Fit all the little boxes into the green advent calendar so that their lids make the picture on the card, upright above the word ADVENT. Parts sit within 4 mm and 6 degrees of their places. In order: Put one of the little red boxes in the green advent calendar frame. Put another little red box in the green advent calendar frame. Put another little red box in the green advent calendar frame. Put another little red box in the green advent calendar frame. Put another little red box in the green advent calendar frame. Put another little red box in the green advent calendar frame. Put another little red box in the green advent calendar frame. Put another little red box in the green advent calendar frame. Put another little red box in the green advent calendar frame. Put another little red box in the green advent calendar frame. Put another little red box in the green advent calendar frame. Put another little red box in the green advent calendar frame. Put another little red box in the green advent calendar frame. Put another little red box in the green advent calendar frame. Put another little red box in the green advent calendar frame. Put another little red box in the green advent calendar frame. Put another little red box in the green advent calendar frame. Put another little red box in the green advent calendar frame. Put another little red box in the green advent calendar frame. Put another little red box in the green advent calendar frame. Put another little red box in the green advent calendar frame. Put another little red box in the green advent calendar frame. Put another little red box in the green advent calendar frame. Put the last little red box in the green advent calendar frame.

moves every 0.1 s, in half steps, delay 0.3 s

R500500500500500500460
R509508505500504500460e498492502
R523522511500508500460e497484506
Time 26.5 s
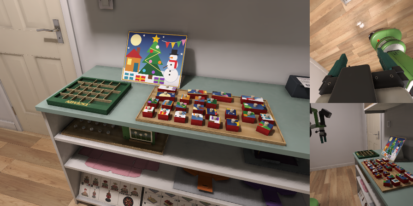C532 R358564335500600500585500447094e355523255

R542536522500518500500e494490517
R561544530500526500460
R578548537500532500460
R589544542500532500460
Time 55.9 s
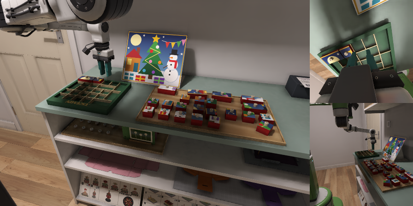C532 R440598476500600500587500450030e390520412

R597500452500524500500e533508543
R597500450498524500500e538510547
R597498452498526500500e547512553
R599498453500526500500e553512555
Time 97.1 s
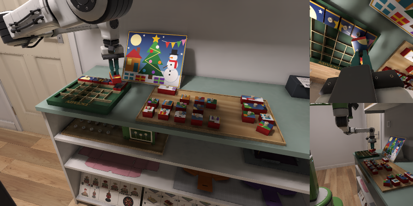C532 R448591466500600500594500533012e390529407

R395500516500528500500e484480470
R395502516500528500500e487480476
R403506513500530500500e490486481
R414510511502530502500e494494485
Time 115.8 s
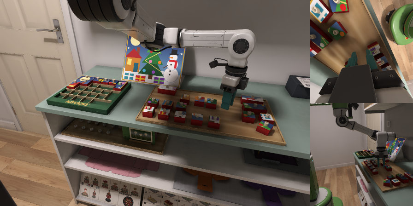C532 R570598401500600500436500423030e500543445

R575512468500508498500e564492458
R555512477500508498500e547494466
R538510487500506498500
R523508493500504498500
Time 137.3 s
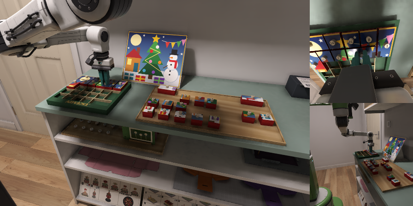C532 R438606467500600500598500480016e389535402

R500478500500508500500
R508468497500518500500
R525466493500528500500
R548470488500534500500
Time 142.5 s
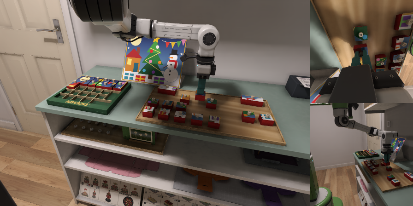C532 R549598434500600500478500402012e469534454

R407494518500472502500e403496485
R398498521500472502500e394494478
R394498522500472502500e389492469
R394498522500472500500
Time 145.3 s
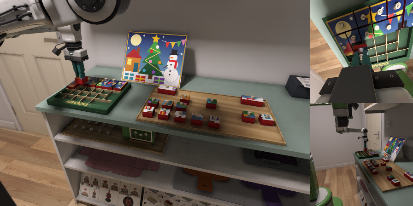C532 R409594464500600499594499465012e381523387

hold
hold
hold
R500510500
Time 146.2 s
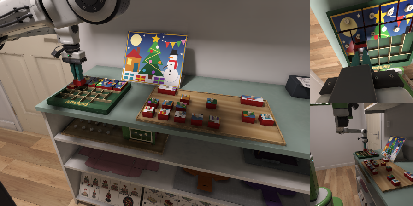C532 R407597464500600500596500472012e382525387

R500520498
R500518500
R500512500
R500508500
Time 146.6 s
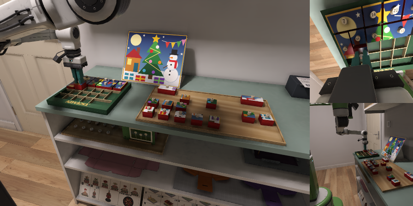C532 R407603464500600500596500472012e382529387

hold
hold
hold
R500500500500500500510
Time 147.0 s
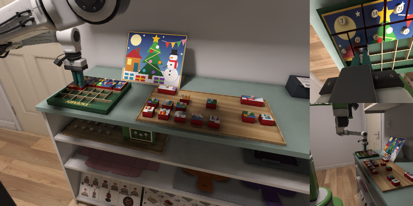C532 R407606464500600500596500472012e383530387

R500500500500500500507
hold
hold
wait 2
R502492500500498500511
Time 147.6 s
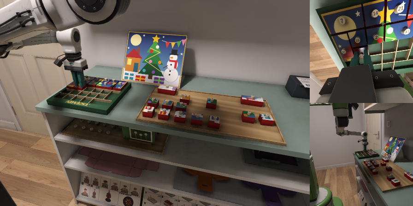C532 R407606464500600500596500472019e383530387

R502478500e496482503
R508468497
R521466491
R545470484
R568478477
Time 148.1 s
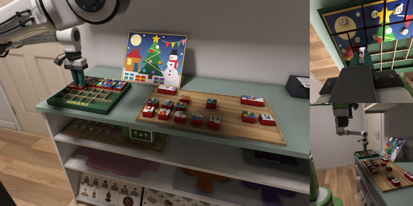C532 R407604464500600500596500473019e383529387

R587488469
R599496465e506508515
R606500462e511512526
R608500462e514516532
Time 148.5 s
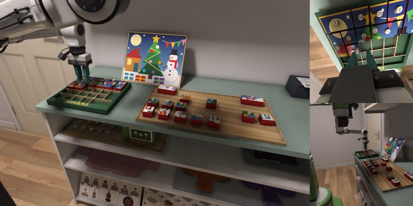C532 R416598461500600500596500473030e382527387

R608500462e519522539
R608498462e524524548
R608500464e529528554
R608500464e535532559
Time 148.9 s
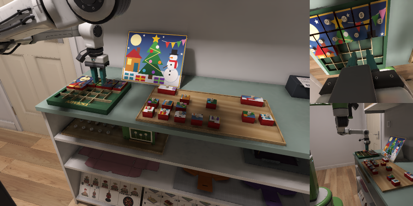C532 R438597453500600500596500473030e384529391

R608500462e544536564
R608500462500498500500e553538570
R608500462e563538573
R608498462e573540574
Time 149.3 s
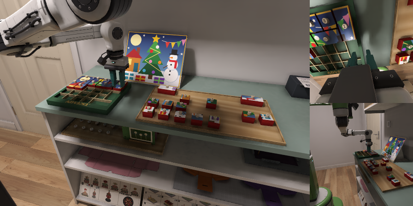C532 R461597445500600500596500473030e390535403

R606498462e583542572
R606500464e590522581
R608502462e598506586
R608504462e607508577
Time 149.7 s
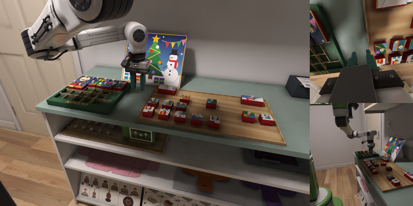C532 R484597437500600500596500474030e404544418

R604506463e608500569
R593510466e602502554
R578512474e585512531
R559512480e563518514
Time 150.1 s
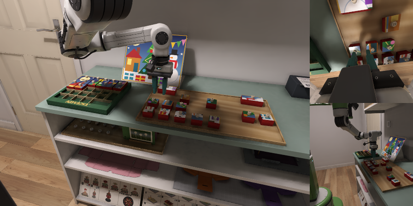C532 R507598429499600500596501474030e425547435

R538510487500498498500e540514505
R521508491
R511506495
hold
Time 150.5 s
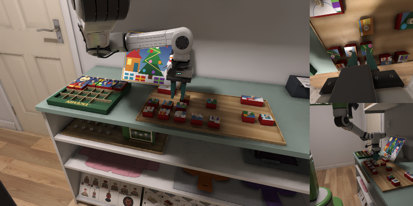C532 R524600423499600500596501474030e445549443

hold
R500500500
hold
hold
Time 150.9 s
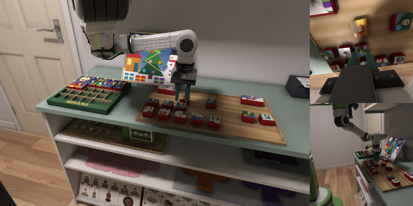C532 R527602421500600500597500475030e448550443

R500512498
R501526496
R500524498
R500514498500500500470
R500508498
R500504500
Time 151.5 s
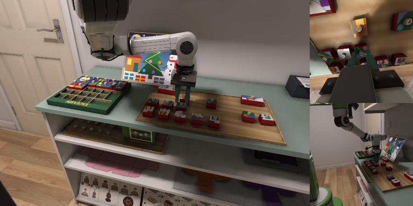C532 R527605421500600500597500474030e448552443

hold
R498500500
hold
hold
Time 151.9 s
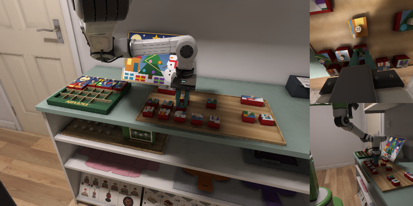C532 R527607421500600500597500474018e447553442

R500500500
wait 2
R500484500
R500466500500502500500
R500452500500506500500e508472519
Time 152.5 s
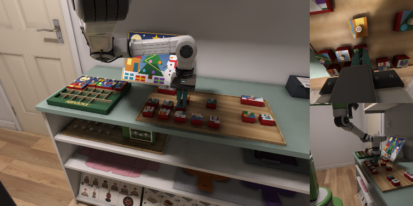C532 R527607421500600500597500474012e447553442

R498446500500512500500e508452529
R485450504500522500500e494434533
R466460512500532500500e469438522
R443474521498536500500e435452502
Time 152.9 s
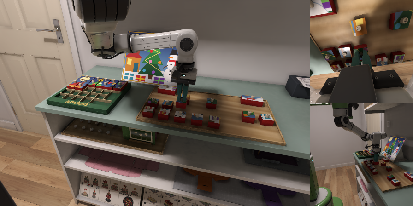C532 R527599421500600500596500471012e448550444

R422486528498536500500e408458482
R405494534500536500500e389454467
R396498539500536500500
R394500538500536502500
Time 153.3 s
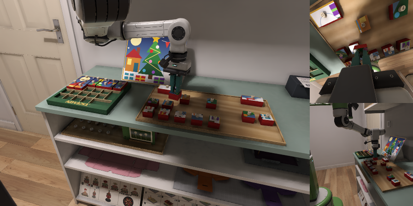C532 R518592424500600500587500450012e441538448

R392498538500536502500e390464429
R392498538500536500500
R392500538500534500500
R392500538500536500500
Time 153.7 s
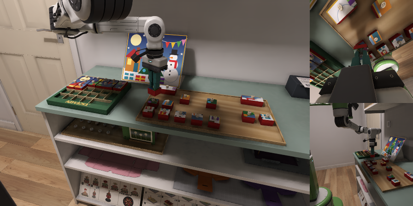C532 R496592432500600500570500429012e417528439

R392500540500536502500e431476414
R392500540500536502500e440502407
R394500540500536500500e449498413
R392498540502536500500
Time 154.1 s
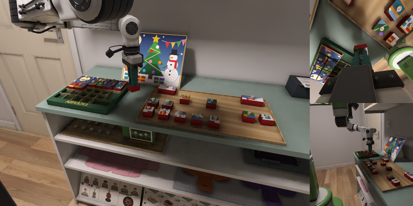C532 R473592441500600500549500413012e396519421

R392498538502536500500
R394502538500536500500
R394504538500536500500
R401506535500538502500
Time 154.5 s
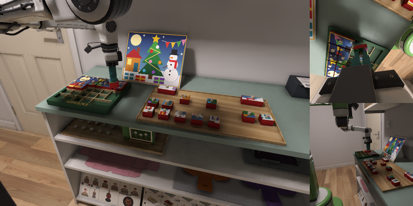C532 R450592450500600500525500403012e385517403

R413508533502538502500e492484481
R432510525502536500500
R449510517500534500500
R470508510500528500500
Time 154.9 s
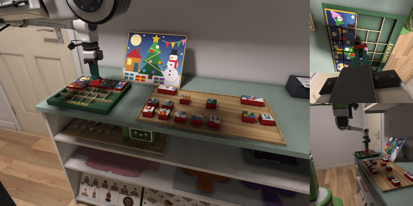C532 R428593458500600499498499400012e381513394

R485506506500522500500
hold
hold
R500500500
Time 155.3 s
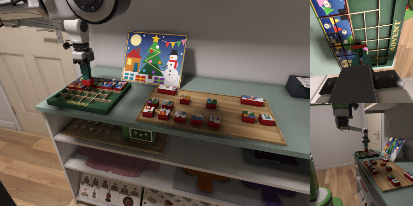C532 R418595461500600500476500403012e381512392

R500500500
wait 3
R500510500
R500520502
R500526502
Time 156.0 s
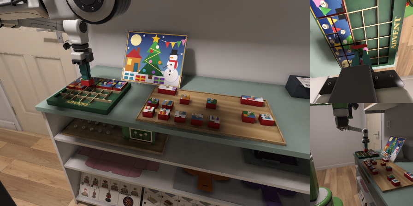C532 R418595461500600500473500404012e381513392

R500526500
R500524500
R500522500
R500520500
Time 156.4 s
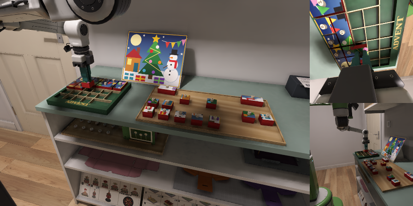C532 R418599462500600499473499404012e381515392

R500516500
R500512500
R500508500
R500504500
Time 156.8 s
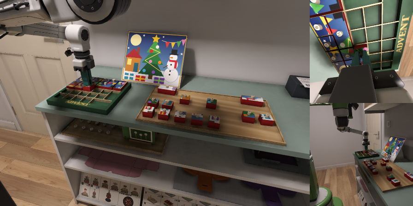C532 R418604462500600499473499404012e382518393

hold
hold
R500500500500500500510
R500500500500500500508
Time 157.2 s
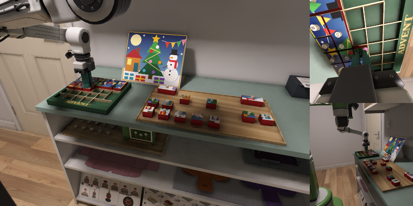C532 R418606462500600499473499404012e382519393

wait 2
R500492500500500500509
R500478500e496484497
R508468497e494474497
R523466491
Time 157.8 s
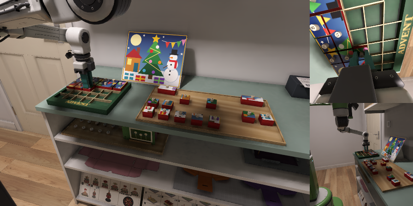C532 R418606462500600499473499404022e382520393

R544470486
R565478478
R586490473
R599496469e513502538
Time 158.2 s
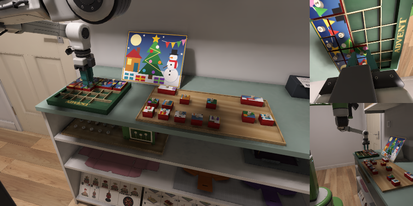C532 R420600461500600500473500404031e381516393

R603498465
R603500465
R605500466
R605498466
